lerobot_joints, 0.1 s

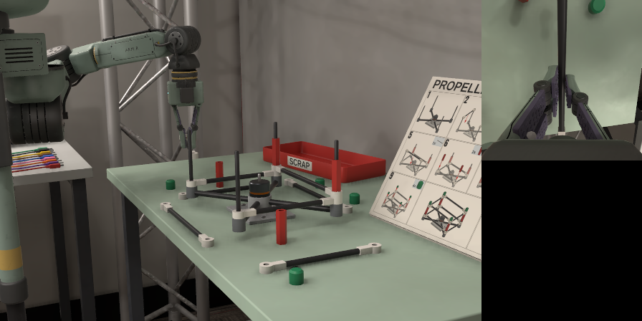R joints -66 101 72 123 -109 -98 56, 604 17 95, 0 0 -100, -90 44 0, 9. Torso joints 578. Base. Camera -239 -1395 389, 57 80 -21, 81 -58 -3
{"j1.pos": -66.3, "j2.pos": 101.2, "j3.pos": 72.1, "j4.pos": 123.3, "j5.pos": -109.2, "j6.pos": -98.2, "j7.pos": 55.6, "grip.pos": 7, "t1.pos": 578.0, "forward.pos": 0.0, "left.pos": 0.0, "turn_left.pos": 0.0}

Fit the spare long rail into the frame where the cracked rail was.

{"j1.pos": -64.3, "j2.pos": 107.0, "j3.pos": 67.6, "j4.pos": 121.5, "j5.pos": -116.3, "j6.pos": -98.9, "j7.pos": 52.2, "grip.pos": 0, "t1.pos": 578.8, "forward.pos": 0.0, "left.pos": 0.0, "turn_left.pos": 0.0}
